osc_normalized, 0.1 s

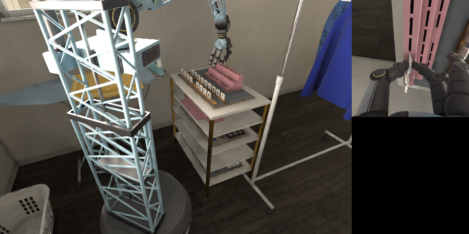R 921 -229 171, 17 -8 -98, -72 67 -18, 1, tips 0 -14 175, 30 99 175, 0 10 178, -30 97 176. Base. Camera -605 -570 709, 73 37 -57, 42 -90 -4

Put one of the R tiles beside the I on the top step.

[-0.003, 0.004, 0.001, 0.000, 0.000, 0.000, 0.97, 0.000, -0.009, 0.003, 0.000, 0.000, 0.000, 0.000, 0.013, 0.003, 0.000, 0.000, 0.000, 0.000, 0.000, 0.000]
